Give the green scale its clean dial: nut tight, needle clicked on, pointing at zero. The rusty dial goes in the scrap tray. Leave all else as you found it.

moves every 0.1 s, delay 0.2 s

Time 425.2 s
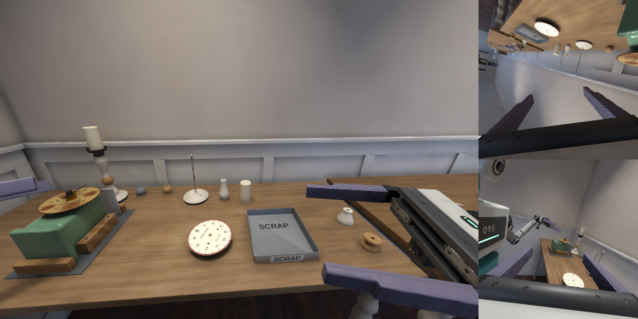C522 R528538297403507523522487597128e604599246 L399538323569507572432539562128e380590234 E507521

hold
R500498500 L500498500
R500492500e500492500 L500493500e500492500
R500485500e500485499 L500485500e501485500
R500479500e500479500 L500479500e500479500
R500475500e501476503 L500475500e498476501
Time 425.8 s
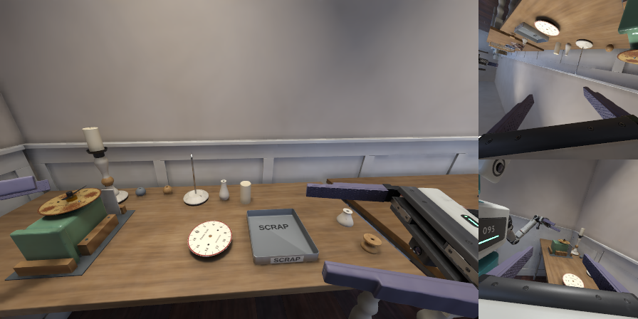C522 R529541296403507523522487597128e605603246 L400541323570507572432539562128e381594234 E507521

R500475500e501476503 L500475500e498476501
R500477500e501478501 L500477500e499478500
R500480500e500480500 L500479500e500480500
R500481500e500481499 L500481500e500481500
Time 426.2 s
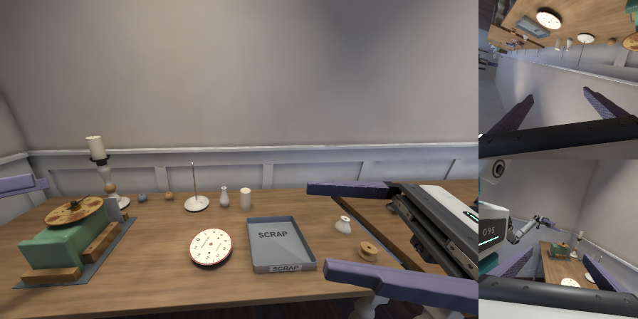C520 R528539294403507524523487596128e604602244 L399539322570507571432539563128e379594233 E507521

R500480500e500481500 L500481500e500481500
R500481500e499481499 L500482500e501481500
R500481500e499480499 L500480500e501480500
R500480500e499480499 L500480500e500480500
